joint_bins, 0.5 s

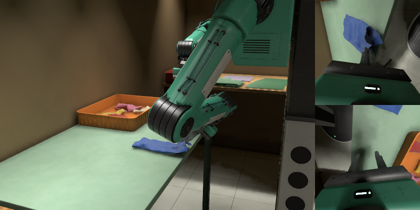R joints 71 44 -101 132 -118 77 162, 367 -129 173, 1 9 -100, 94 34 4, 46. L joints 28 37 -106 128 -24 -95 12, 286 116 53, 67 0 -74, -74 0 -67, 2. Torso joints 788. Base. Camera -27 1189 489, 36 -90 -26, -93 -37 -1

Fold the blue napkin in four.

128 128 128 128 128 128 128 106 158 134 164 145 235 137 100 8 128 128 128 128
